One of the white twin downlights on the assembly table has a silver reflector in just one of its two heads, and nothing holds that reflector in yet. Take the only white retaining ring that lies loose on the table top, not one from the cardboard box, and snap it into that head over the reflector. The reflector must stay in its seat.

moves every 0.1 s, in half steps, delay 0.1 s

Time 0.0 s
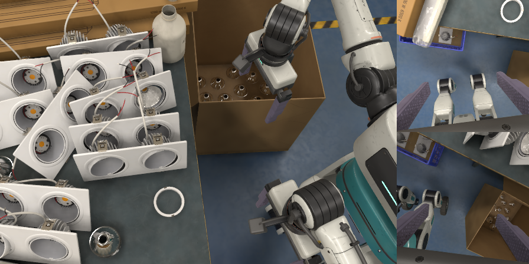C566 R545712368500600500459500591128e581661432 L552715287500600500459500591128e588662223

hold
R500504500 L500504500
R500518500e500518500 L500518500e500518500
R500534500e500534500 L500534500e500536500
R500546500e500546500 L500546500e500544500
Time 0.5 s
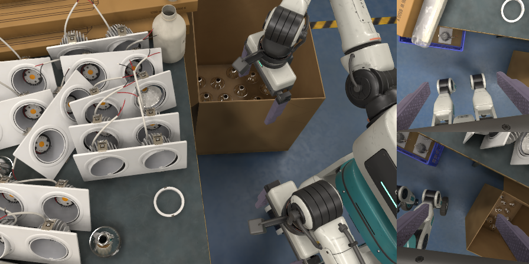C566 R545717368500600500459500591128e581665433 L552719287500600500459500591128e588666223

R500552500e498550502 L500552500e500548498
R500550500e498548502 L500550500e500546498
R500542500e500542500 L500542500e500542500
R500540500e500540500 L500540500e500540500
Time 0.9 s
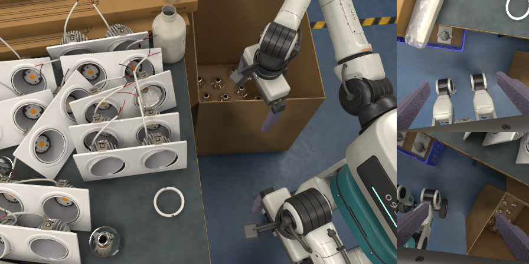C566 R545727368500600500459500591128e580675433 L552730287500600500459500591128e587676222

R500536500e500538500 L500538500e500538500
R500530500e502532498 L500530500e502534502
R500516500e504520496 L500516500e502522502
hold
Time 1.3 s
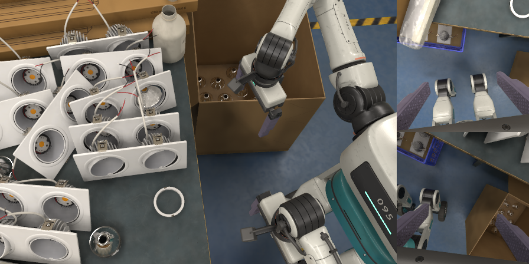C566 R545734368500600500459500591128e580681433 L552736287500600500459500591128e587682222

hold
L500500500
hold
R500502500500500500492
R490506490498500504500 L505500488
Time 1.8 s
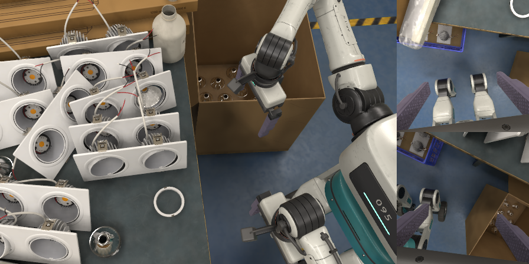C566 R545734368500600500459500591128e581682432 L552736287500600500459500591128e588683223

R477512475495502512476 L513500471
R460518456493504520500 L522502451
R447526440491504528467 L527500437
R437530429489504532500 L525500441
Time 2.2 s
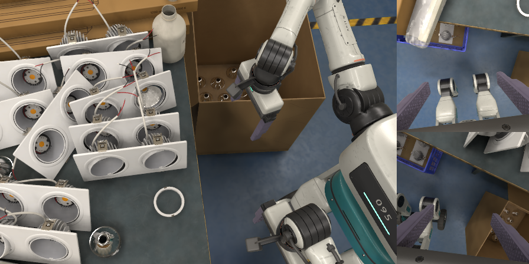C566 R540736363492600497461499592104e579680431 L555736281500600500459500591128e590684217

R431530425486504533483 L520500457
R429530425484504535500 L513500475
R429530423484504535483
R429528423484504535500
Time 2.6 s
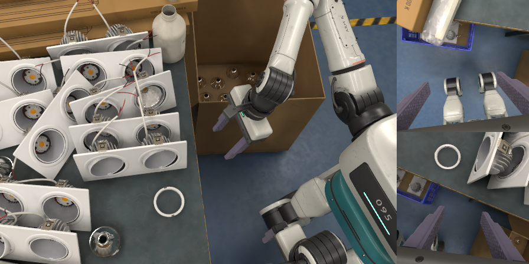C566 R526743347468594490464498593069e574671424 L559736271500600500459500591128e596686208

R429528423484504535488
R431534429486504533500
R433542435487504531495
R437550443487502525500
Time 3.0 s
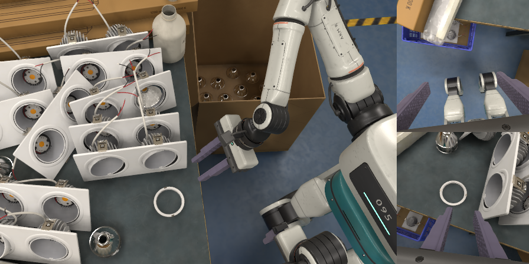C566 R509751329443580483468498595035e558662404 L559736271500600500459500591128e596686208

R442554455489502522500
R447556470493502518500
R453556480493500512500
R460548488496500508500
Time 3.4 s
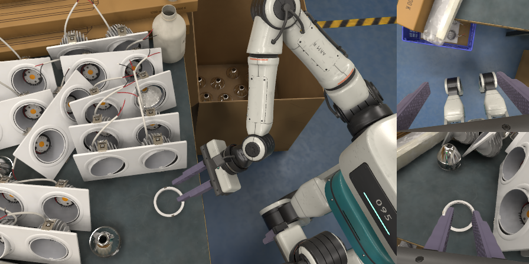C566 R497763320432570479470499595035e544671393 L559736271500600500459500591128e596686208

R470538493498500506500
R482524495498500506500
hold
hold
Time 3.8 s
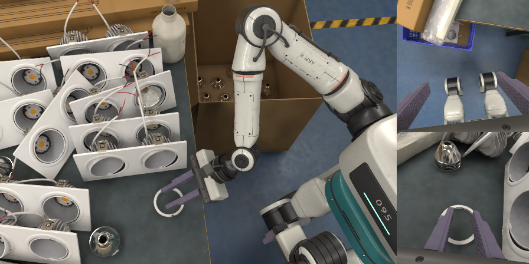C566 R492771319429567477470500595035e540676391 L559736271500600500459500591128e596686208

hold
hold
R500504500
R500508500
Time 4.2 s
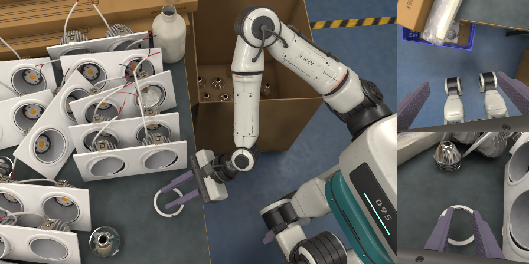C566 R492770319429567477470500595035e540676391 L559736271500600500459500591128e596686208

R500510500
R500510500500502498500
R500510498
R502512498
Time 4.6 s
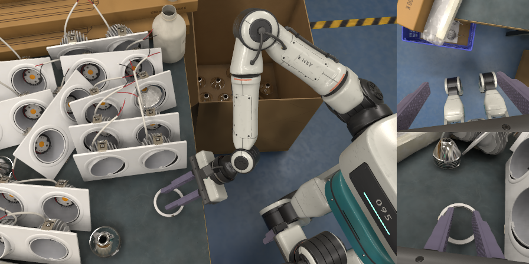C566 R492773318429567478470500596035e539678390 L559736271500600500459500591128e596686208

R502512500
R500510500
R500510500
R500512500
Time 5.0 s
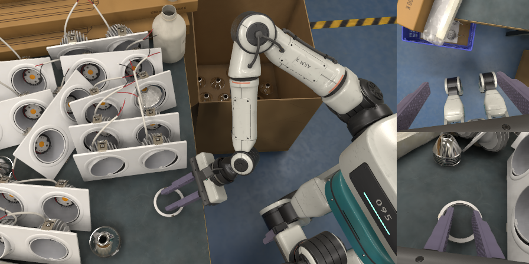C566 R492775318429567478470500596035e538679389 L559736271500600500459500591128e596686208

R500500500
hold
hold
R500500500500500500500
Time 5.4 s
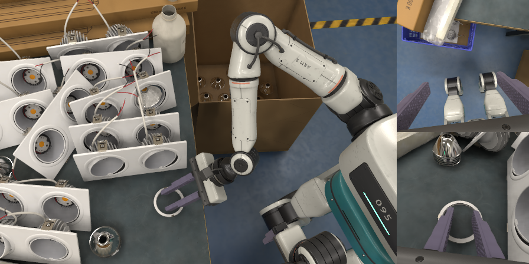C566 R492775318429567478470500596035e538679389 L559736271500600500459500591128e596686208

R500500500
hold
R500500500500500500518
hold
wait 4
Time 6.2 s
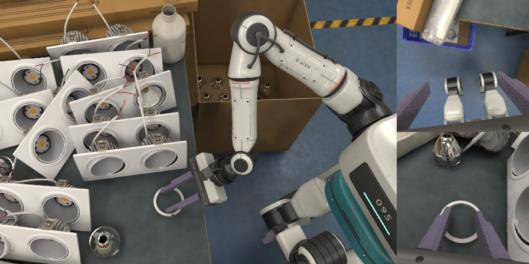C566 R492775318429567478470500596050e538679389 L559736271500600500459500591128e596686208

hold
hold
R502480504504498500500
R502458508508496500500e519476521
R503438514512494503500e529472533
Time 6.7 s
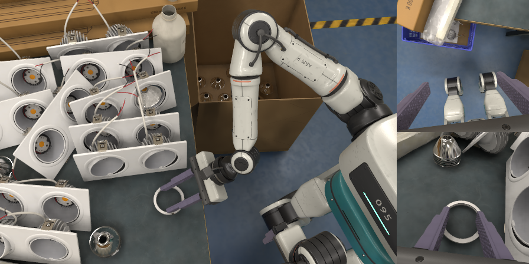C566 R492771319429568479469497595051e540676391 L559736271500600500459500591128e596686208

R505426522518492503500e539460534
R505416528524488505500e546460540
R504412534530486505500e552458540
R504414542532484505500
